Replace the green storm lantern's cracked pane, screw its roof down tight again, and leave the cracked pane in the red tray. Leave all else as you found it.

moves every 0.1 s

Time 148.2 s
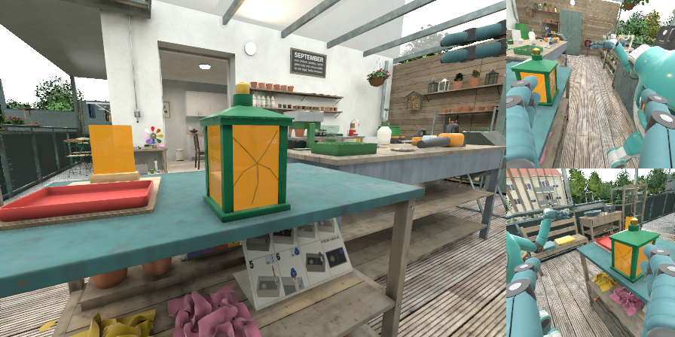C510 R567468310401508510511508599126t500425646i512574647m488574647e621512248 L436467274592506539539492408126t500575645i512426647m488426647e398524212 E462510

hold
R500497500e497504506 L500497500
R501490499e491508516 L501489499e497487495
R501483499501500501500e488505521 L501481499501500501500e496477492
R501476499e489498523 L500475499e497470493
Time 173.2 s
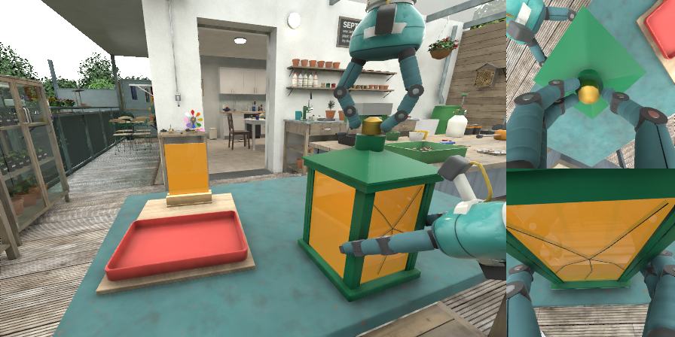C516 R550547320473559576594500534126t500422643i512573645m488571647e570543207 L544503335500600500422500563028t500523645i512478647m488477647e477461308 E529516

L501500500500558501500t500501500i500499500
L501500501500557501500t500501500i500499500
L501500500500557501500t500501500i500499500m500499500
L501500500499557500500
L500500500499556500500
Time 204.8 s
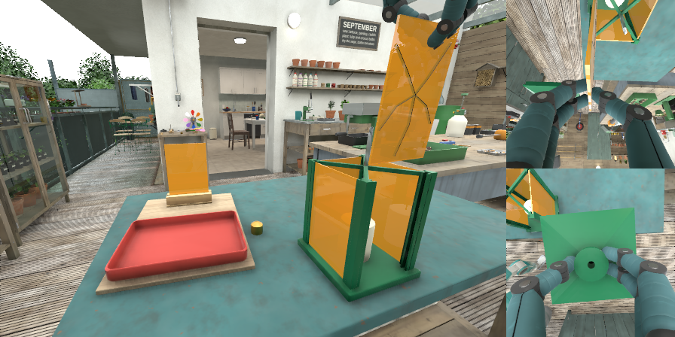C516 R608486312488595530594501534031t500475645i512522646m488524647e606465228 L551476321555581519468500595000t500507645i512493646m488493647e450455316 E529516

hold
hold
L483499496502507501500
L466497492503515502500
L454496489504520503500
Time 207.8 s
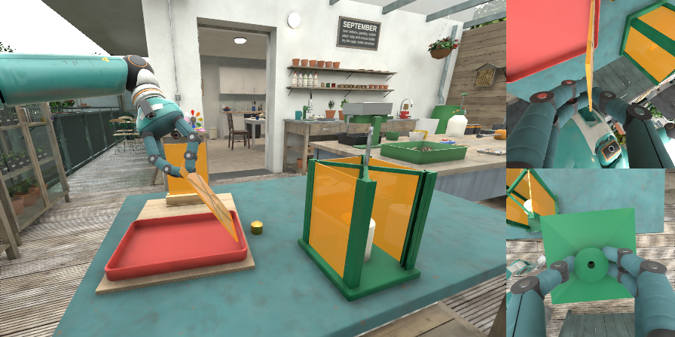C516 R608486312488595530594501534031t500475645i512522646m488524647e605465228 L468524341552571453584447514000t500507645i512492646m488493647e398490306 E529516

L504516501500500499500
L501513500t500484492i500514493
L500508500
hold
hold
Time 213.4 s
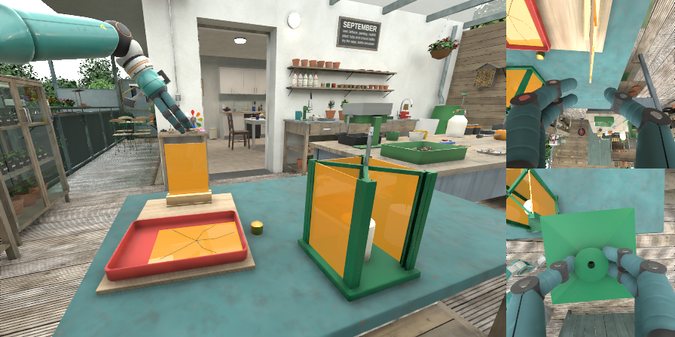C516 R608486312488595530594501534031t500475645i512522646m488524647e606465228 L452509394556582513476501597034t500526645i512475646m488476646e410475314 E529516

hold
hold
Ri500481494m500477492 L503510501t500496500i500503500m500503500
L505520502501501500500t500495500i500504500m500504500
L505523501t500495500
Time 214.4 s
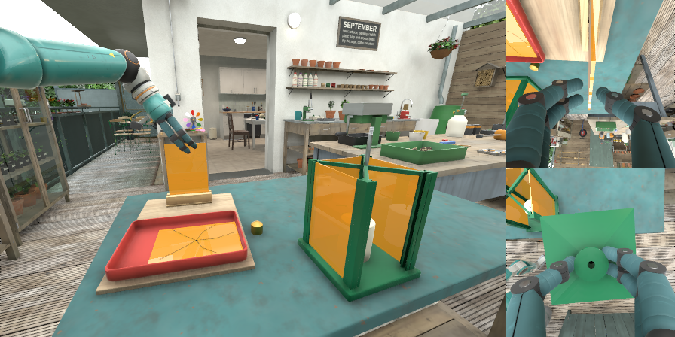C516 R608486312488595530594501534031t500475645i512522647m488524647e606465228 L454523395556582513477500597014t500515645i512483646m488484646e411481314 E529516

Lt500495500m500504500
Lt500495500i500504500m500504500
Lt500495500i500504500m500504500
Lt500495500m500504500
Lt500496500i500504500m500504500
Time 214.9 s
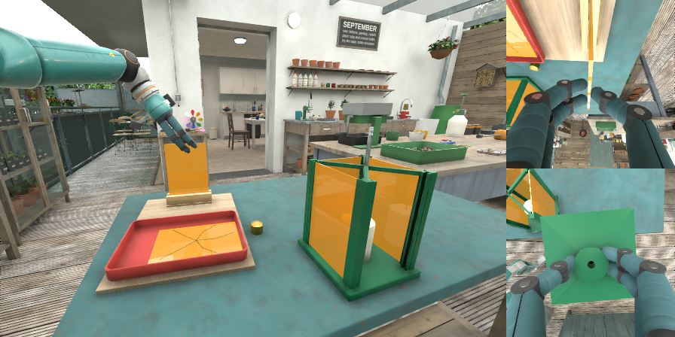C516 R608486312488595530594501534031t500475645i512522647m488524647e606465228 L454522395556582513477500597002t500508645i512488646m488489646e411481314 E529516

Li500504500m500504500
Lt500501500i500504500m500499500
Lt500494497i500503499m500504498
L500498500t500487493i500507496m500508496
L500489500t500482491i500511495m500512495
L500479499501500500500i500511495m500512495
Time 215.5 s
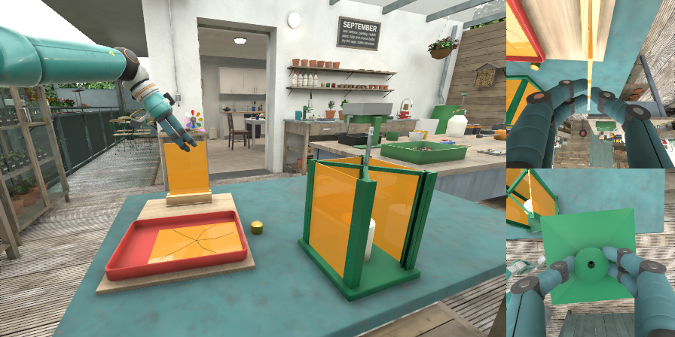C516 R608486312488595530594501534031t500475645i512522647m488524647e606465228 L454520395556582513477500597000t500505645i512490646m488491646e411480314 E529516

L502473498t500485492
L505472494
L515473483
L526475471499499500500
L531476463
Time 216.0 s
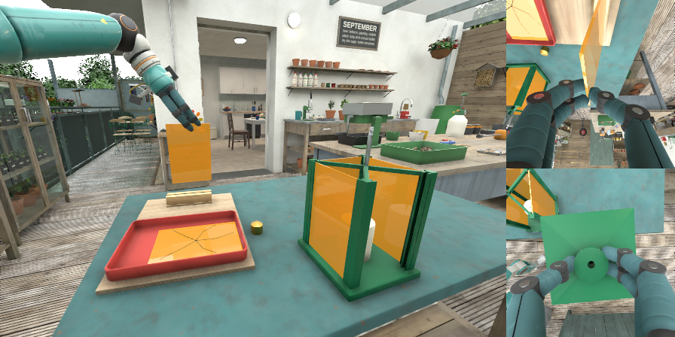C516 R608486312488595530594501534031t500475645i512522647m488524647e606465228 L460506388556582514477499597000t500505644i512490646m488491646e404476311 E529516

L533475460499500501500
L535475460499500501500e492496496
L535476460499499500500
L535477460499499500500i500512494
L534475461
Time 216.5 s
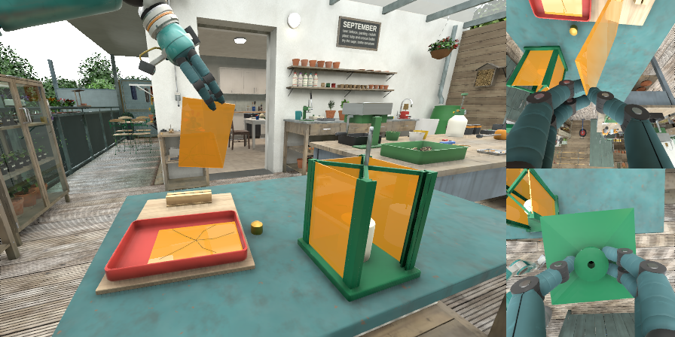C516 R608486312488595530594501534031t500475645i512522647m488524647e606465228 L479493366554583514475500597000t500504644i512490646m488493645e399473309 E529516

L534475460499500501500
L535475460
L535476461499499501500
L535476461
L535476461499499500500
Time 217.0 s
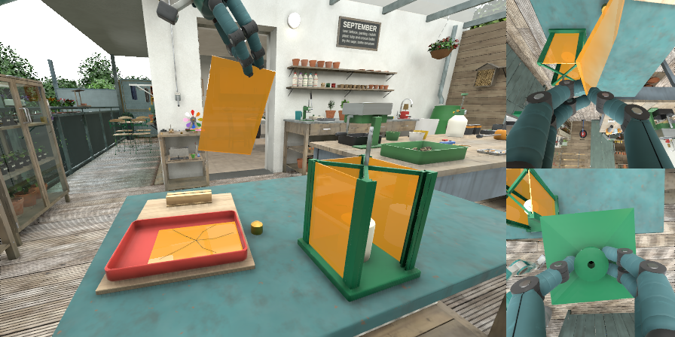C516 R608486312488595530594501534031t500475645i512522647m488524647e606465228 L499479344552584514474501597000t500504644i512491646m488493645e408467313 E529516

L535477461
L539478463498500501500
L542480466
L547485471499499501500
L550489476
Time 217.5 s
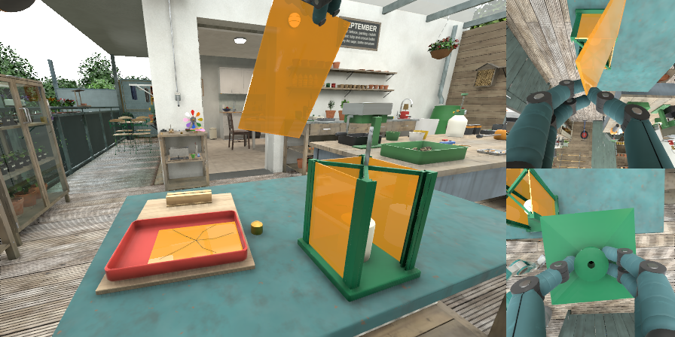C516 R608486312488595530594501534031t500475645i512522647m488524647e606465228 L521468324550585512473502596000t500504644i512491646m488493645e430459318 E529516

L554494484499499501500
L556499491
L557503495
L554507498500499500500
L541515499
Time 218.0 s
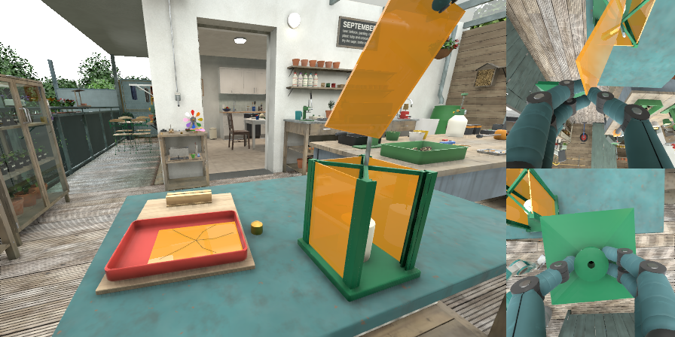C516 R608486312488595530594501534031t500475645i512522647m488524647e606465228 L552469319549587511471504596000t500504644i512491646m488493645e459455314 E529516

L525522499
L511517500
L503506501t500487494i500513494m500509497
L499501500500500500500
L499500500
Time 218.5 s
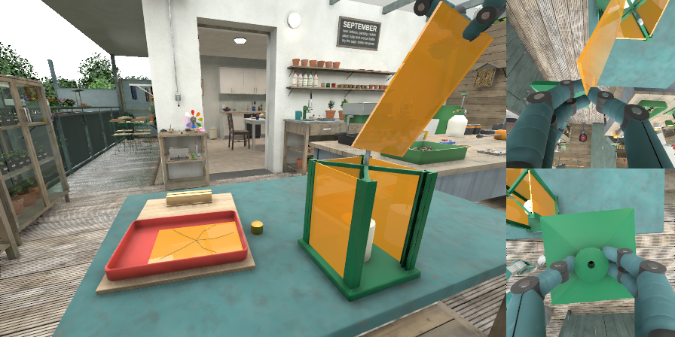C516 R608486312488595530594501534031t500475645i512522647m488524647e606465228 L559475319549586512471504596000t500504645i512491646m488493646e464457313 E529516

L499500501500500499500
L495503503499503490500
L489506505498506480500
L485508507498507475500
L485508506499507476500
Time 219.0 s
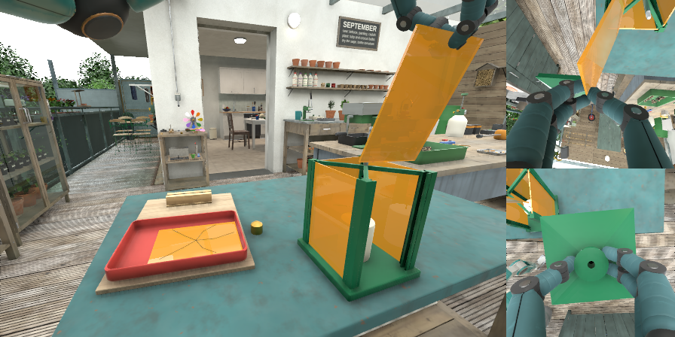C516 R608486312488595530594501534031t500475645i512522647m488524647e606465228 L555477321569572506479512597000t500504645i512491646m488493646e449470318 E529516

L491506503499504484500
hold
hold
hold
L500498502492497503500t500487493i500514494m500511495
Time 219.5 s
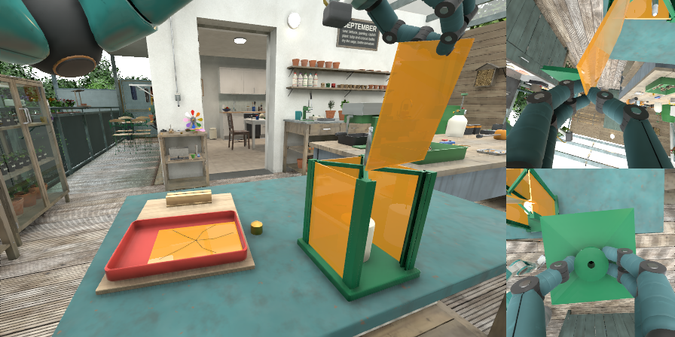C516 R608486312488595530594501534031t500475645i512522647m488524647e606465228 L553478322579561503484515598000t500504645i512491646m488493646e442477318 E529516

L500496504485495506500
L501494505482494507500
L501495504483494507500
L501497502490496504500
hold
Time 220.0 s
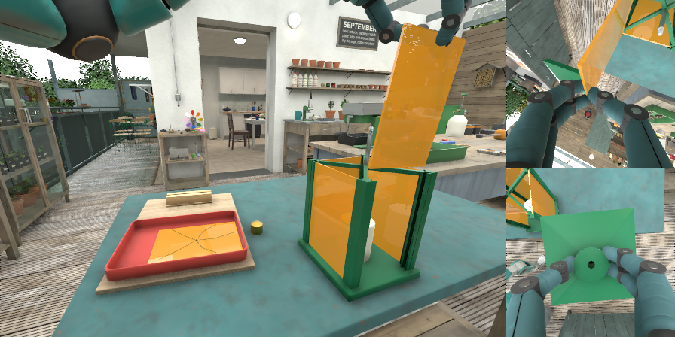C516 R608486312488595530594501534031t500475645i512522647m488524647e605465228 L554476323572569493473538588000t500504645i512491646m488493646e448473318 E529516

hold
hold
L500499501498501500500
L501499501496501500500
hold
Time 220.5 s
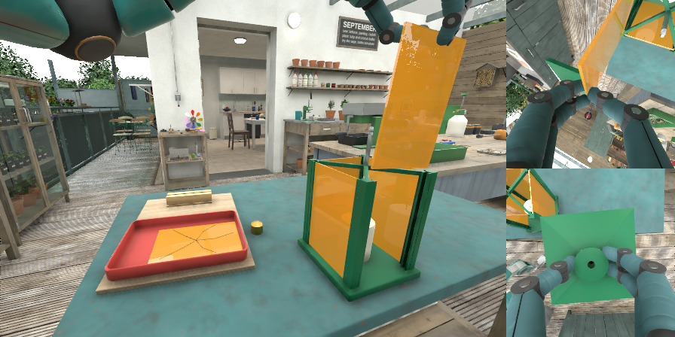C516 R608486312488595530594501534031t500475645i512522647m488524647e606465228 L554476323572568489473542587000t500504645i512491646m488493646e448473318 E529516

L500499500
hold
hold
L500504500
L500507500
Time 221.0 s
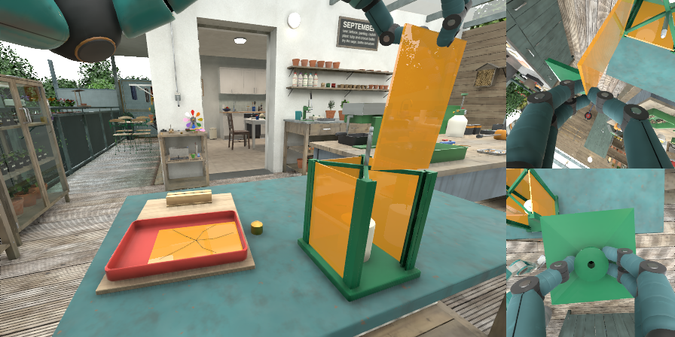C516 R608486312488595530594501534031t500475645i512522647m488524647e606465228 L554477324572569490473541587000t500504645i512491646m488493646e448473318 E529516

L500508500
L500506500
L501505501
L501503501
L498503499500500498500
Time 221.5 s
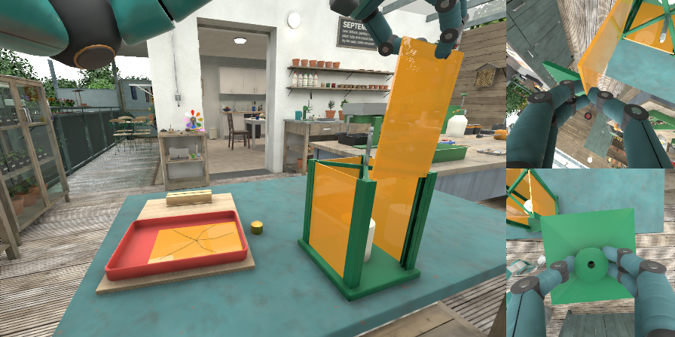C516 R608486312488595530594501534031t500475645i512522647m488524647e606465228 L554480324572568490473542587000t500504645i512491646m488493646e448475318 E529516

L494503497501500496500
L492503497502500495500
L492503497502500496500
L495503499501500497500
L497502499
